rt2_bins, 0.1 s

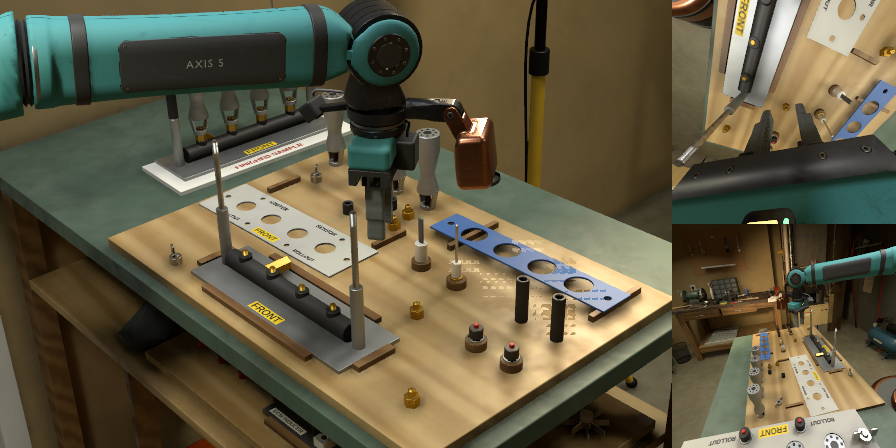R 735 -113 993, -1 0 -100, 65 76 0, 32. Camera 218 -1101 1608, 37 79 -48, 89 -44 -5

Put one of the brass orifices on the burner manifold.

0 134 121 114 128 128 120 180
